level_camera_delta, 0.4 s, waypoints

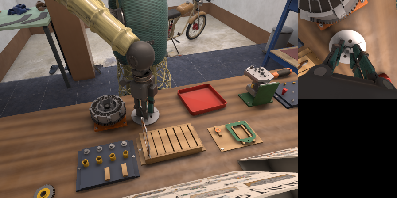R -35 500 518, 0 100 0, 51 0 86, 28. Base. Camera 529, -3 65 76, 100 4 0

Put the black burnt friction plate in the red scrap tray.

R500450500500500500500 B500500500
